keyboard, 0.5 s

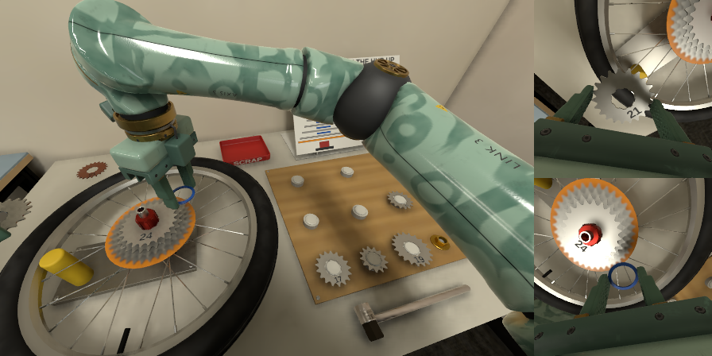R -154 257 241, 0 100 -1, 28 0 96, 43. L -418 244 175, -1 100 0, 81 1 -59, 87. Base. Head -14 43. Camera 440, 0 68 73, 100 0 0

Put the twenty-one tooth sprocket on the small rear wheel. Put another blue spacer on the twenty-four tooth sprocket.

R> a60 f23 s17 x10 L> x10
